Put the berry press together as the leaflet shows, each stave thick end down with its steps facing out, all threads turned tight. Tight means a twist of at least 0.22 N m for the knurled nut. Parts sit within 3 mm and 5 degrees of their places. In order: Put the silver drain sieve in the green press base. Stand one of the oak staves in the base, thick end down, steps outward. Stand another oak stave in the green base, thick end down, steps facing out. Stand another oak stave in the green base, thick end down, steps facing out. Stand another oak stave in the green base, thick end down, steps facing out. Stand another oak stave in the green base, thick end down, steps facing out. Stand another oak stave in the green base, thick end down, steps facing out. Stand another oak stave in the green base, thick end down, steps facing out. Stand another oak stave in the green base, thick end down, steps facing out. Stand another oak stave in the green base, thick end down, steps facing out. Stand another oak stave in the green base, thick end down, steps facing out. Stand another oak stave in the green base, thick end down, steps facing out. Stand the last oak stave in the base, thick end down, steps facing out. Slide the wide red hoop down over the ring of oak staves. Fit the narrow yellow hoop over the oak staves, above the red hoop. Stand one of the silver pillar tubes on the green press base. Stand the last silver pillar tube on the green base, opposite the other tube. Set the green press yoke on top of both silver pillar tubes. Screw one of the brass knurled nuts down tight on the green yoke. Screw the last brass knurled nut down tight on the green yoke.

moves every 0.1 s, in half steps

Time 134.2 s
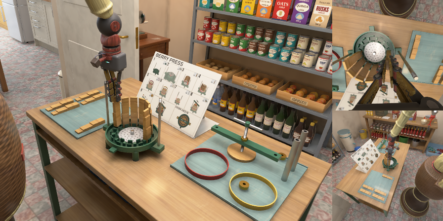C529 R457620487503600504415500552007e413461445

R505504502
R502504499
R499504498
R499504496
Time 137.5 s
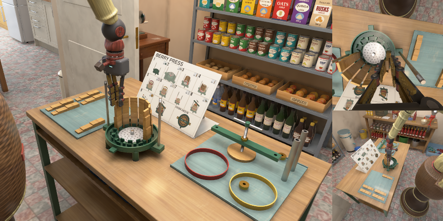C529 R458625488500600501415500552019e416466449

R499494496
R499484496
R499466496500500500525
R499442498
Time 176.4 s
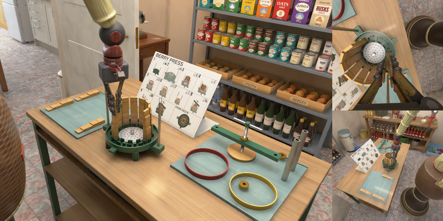C529 R459623470497600505412500452007e417462436

R497504503495498498500
R495506504494498496500
R495504504
R496502501497500499512
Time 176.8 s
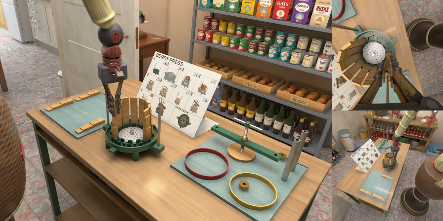C529 R458625471499600501412500452007e417464439

hold
hold
hold
hold
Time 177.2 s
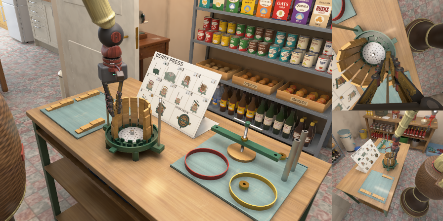C529 R458625471499600501412500452018e417464440

hold
R497494499
R499484498
R497470497500500500525
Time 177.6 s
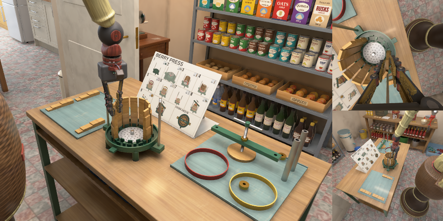C529 R458623471499600501412500452019e416463439

R494454500
R483444507500502500500
R461446520502510499500
R435456536503518501500
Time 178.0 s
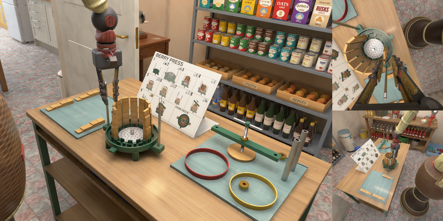C529 R452613474500600502410501456029e408456437

R411474552503526503500
R396492562503534503500
R389512567505540502500
R390526569508542503500
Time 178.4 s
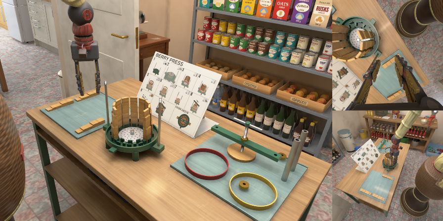C529 R429613489500600504402501482044e397453442

R395534571508544503500
R399540572508546503500
R402548573510546503500
R405552576509546501500
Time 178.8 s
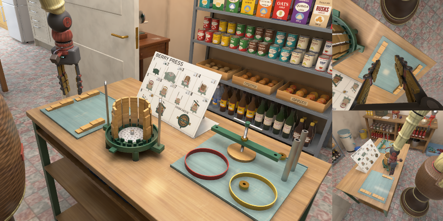C529 R408623505502600509401501516044e388458455

R412552576509544501500
R416552576508542499500
R420554576506540500500
R422554580508540499500
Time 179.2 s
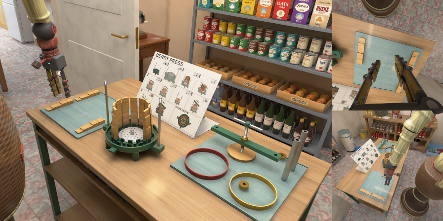C529 R390635523507599511411501546044e377468470

R423558584508538499500
R425560588508536499500
R433558586506528500500
R442554581504518500500
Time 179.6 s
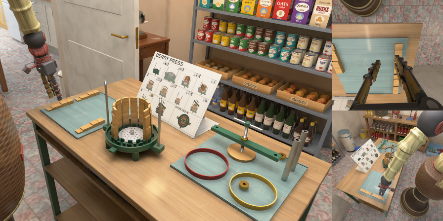C529 R375648542512599512425501566044e365485482

R460542561
R478526537503502501500
R491512514
R496502501
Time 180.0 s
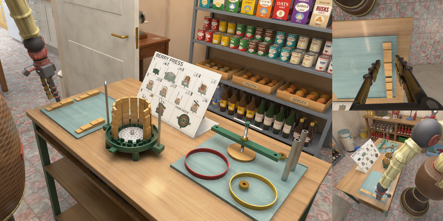C529 R370654549512599512427500568044e361493488

hold
hold
hold
hold
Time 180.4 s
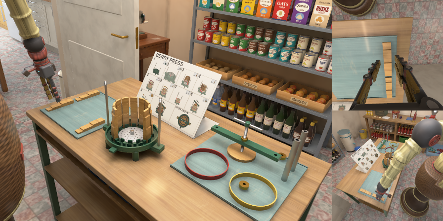C529 R370654549512599513427500568044e361494488

hold
R497496499
hold
hold
R502508499
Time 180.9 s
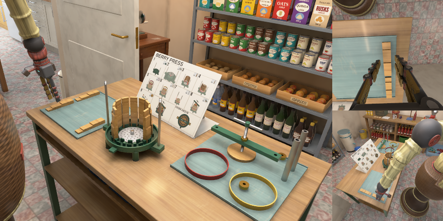C529 R370654549511599513427500568044e361494488

R504520499
R504532500
R503534503
R503530501
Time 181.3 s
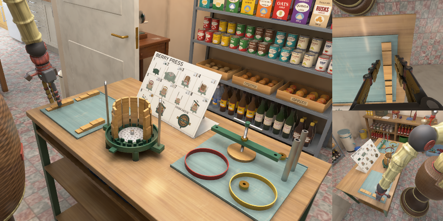C529 R371661550511599512427500568044e361500490

R502518499502500499474
R501506497
hold
hold
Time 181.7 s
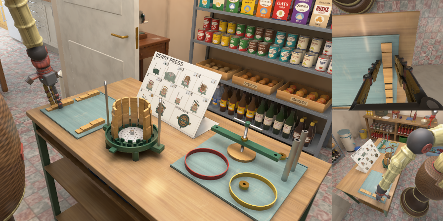C529 R371664550512598513427500568044e362502491

hold
hold
hold
hold
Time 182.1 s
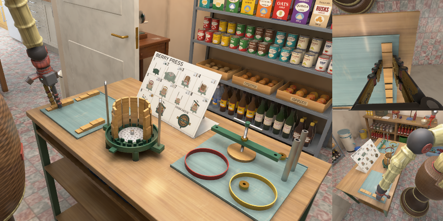C529 R371664550512598513427500568028e362502491

hold
hold
R499494496
R499484496
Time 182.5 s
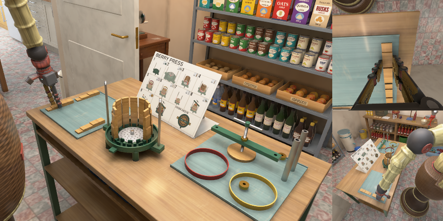C529 R371664550512598513427500568028e362502491

R500470496497498499500
R505452491490490495500
R511442485480482493500
R519442477467470487500
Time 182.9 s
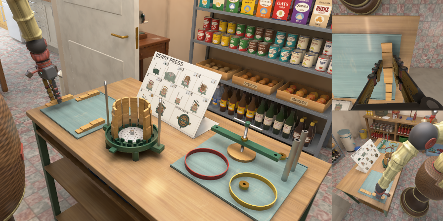C529 R373655549514599507422507562028e362495490

R527448470455458483500
R533454468450454481500
R534460465448454482500
R534464465448454482500
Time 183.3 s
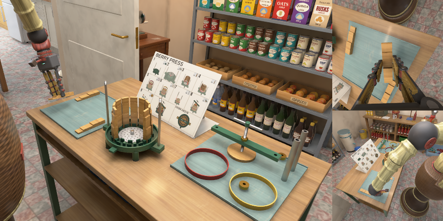C529 R379646543528594479409533526028e360495493

R536468465449452479500
R537470464449452479500
R537474462449452479500
R537476464449452479500
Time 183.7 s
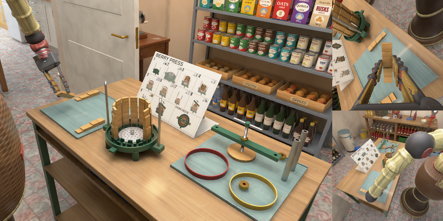C529 R388640536551577461414546478028e355502497

R537482462449452479500
R539486463451452480500
R541488462451452480500
R541492462449452479500
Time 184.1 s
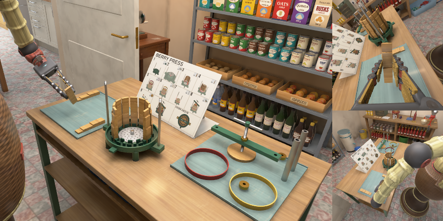C529 R396637528574553459436540434028e350510500

R541500462449452479500
R541510462450452481500
R539516463451452480500
R536526465457458483500
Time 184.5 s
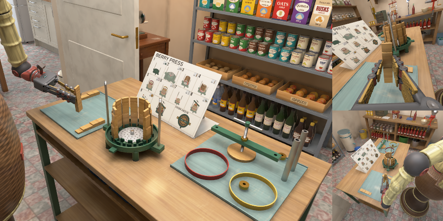C529 R406639521592528474469516406028e346521501

R530536471464464486500
R517532483477478492500
R507524491
R500512496
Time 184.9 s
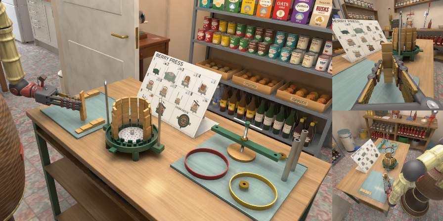C529 R410646517597518486485500401028e346531501

R500502496500498500500
R499498496
hold
hold
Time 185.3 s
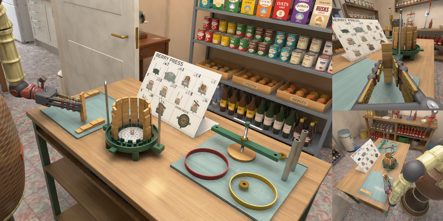C529 R410646517597518486486500401028e346532501

hold
R499498498
R499502498
R500508496
R500510496
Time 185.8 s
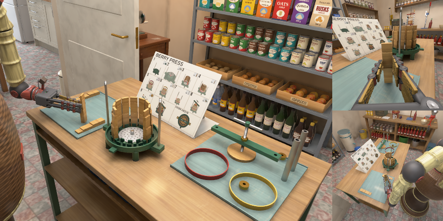C529 R410648517597518486486500401028e346533501

R499508498
R499504498500500500513
hold
hold
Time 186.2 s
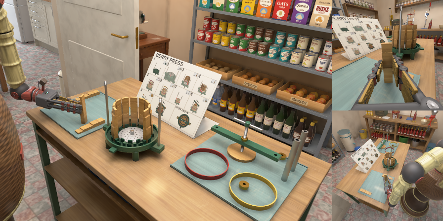C529 R410649517598517486486500401028e346535501

hold
hold
hold
hold
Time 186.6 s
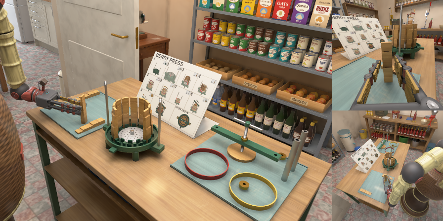C529 R410650517597517486486500401041e346535502

hold
R497496497
R487494499
R473492502503502501500
R461484505506506504500
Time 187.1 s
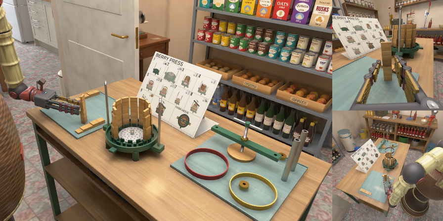C529 R407649517597518486485500401041e344534501

R457476504513514510500
R464466501527528519500
R475460497537540528483
R488454498543544533500
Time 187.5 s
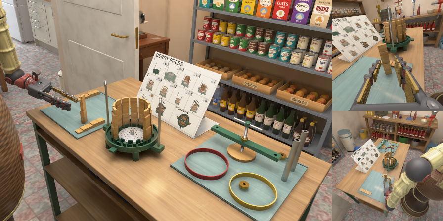C529 R399643518590534473467514407041e343520500

R499452496543546533500
R505454496544548534500
R509456494544548534500
R513458495544548534500
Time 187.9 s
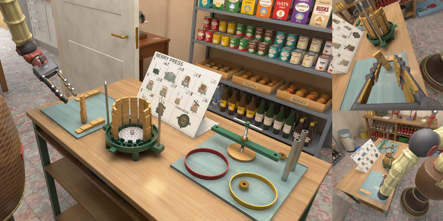C529 R400634517566565462433529432032e356496493

R517460495544548534500
R522464496543548533500
R528468493543548533500
R532472494544546534500
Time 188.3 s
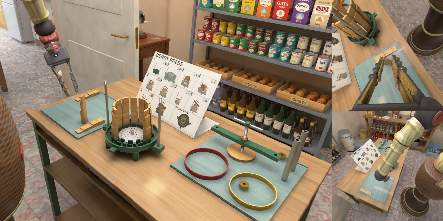C529 R404628517534589470408525470024e372477480

R536476494544546534500
R541488495542544531500
R541500495539540528500
R530508495528528521500
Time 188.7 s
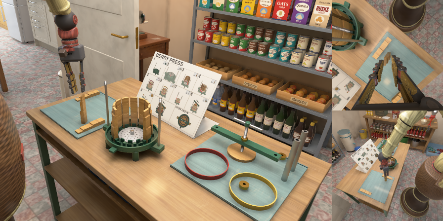C529 R413626516506600493400506507024e387467468

R518510497515516511500
R507506497
R501500497
hold
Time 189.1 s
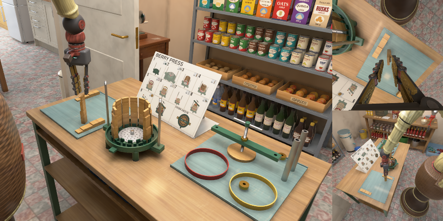C529 R415628516500600500401500514024e391468466

hold
hold
hold
hold
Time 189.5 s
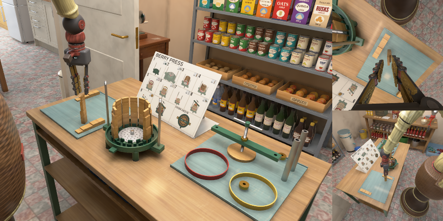C529 R416628516500600500401500514024e391468466

R499496496
hold
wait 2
R497506499
R496516501501500502500
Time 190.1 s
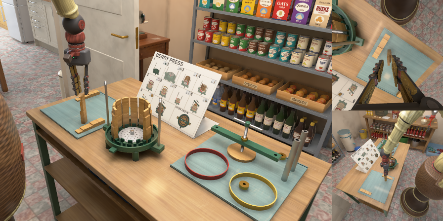C529 R415628516500600500401500514024e392468466

R496526501
R498528501
R499526496
R499514498502500499476
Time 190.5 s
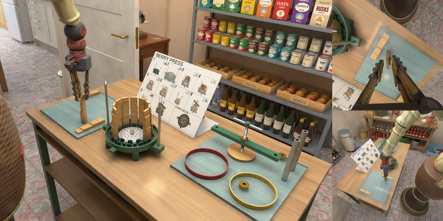C529 R415635516499600500401499514024e393473470

R499504498
hold
hold
hold
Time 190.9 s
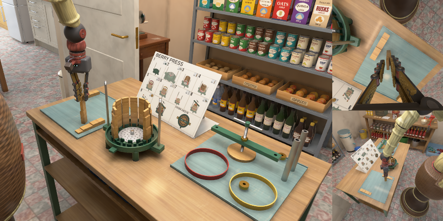C529 R415636516500600500401500514013e393474470

hold
hold
hold
R499494496
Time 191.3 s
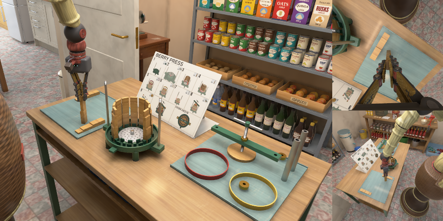C529 R415636517500600500401500514007e393474470

R499484496
R501470491500498500500
R514454469500490500500
R527444444500478500500
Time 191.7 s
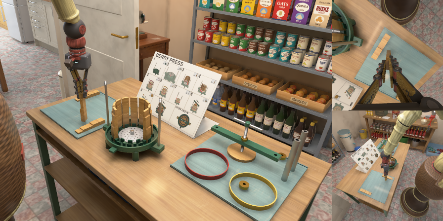C529 R416630514500600500401500510007e393469466

R542442417502460499500
R553444395502446499500
R559450387502436499500
R562458385500430500500
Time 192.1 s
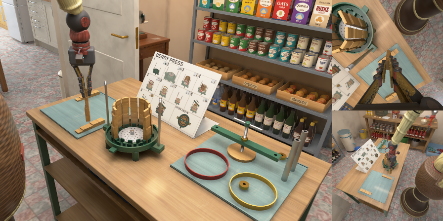C529 R428619493499600503404500473007e397458449

R567466386500428500500
R574470387500430500500
R581476393500434500500
R587484404500440500500
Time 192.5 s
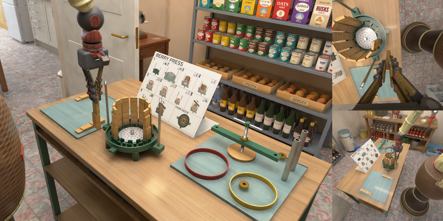C529 R444612470496600505431500428007e403453432

R588496429498458501500
R585506458497476499500
R570516492497488497500
R551522514
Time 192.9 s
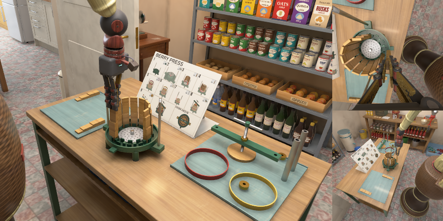C529 R462614460494600503448500415007e414457429

R529524519499500498500
R511520511
R501514502
R499506498
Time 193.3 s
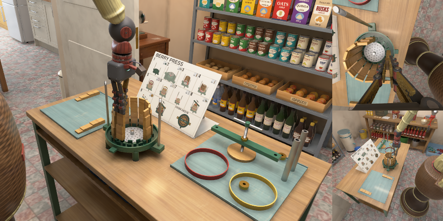C529 R466619463495600503448500414007e418462431

hold
hold
hold
hold
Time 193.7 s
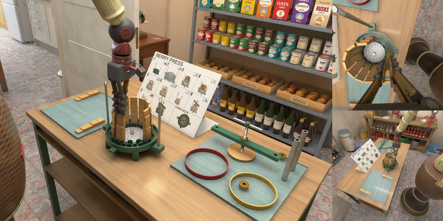C529 R466619463495600503448500415007e418462432

hold
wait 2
R497498499
R494502502
R493504505
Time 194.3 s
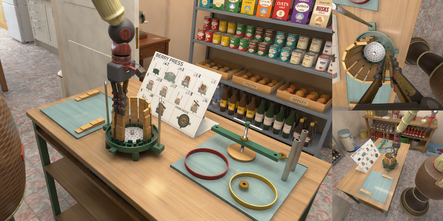C529 R465620464495600503448500415007e418462432

R494504502
R497504499
R499504496
R499504496
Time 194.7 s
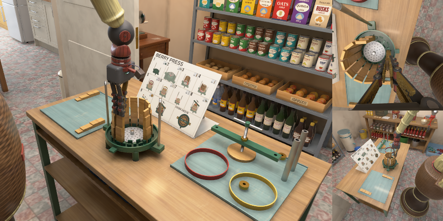C529 R465622464495600503448500415007e419464433

R499504496
R499496496
hold
hold
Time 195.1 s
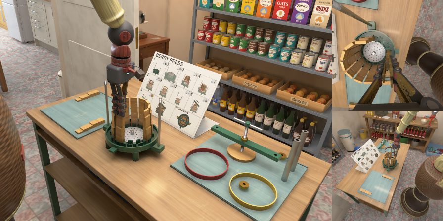C529 R465622464495600503448500415007e419464433

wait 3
R501496497
R504496494
hold
R500498496
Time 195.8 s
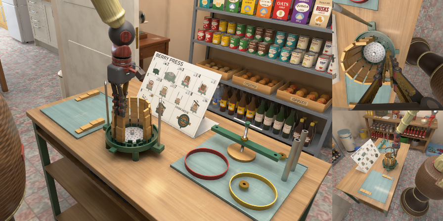C529 R466622464495600503448500415007e419464433

R499502498
R499506498
hold
hold
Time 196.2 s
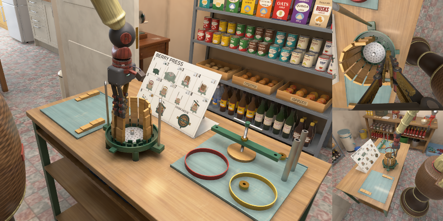C529 R466623464495600503448500415007e420465433

R499498496
hold
hold
R499496498
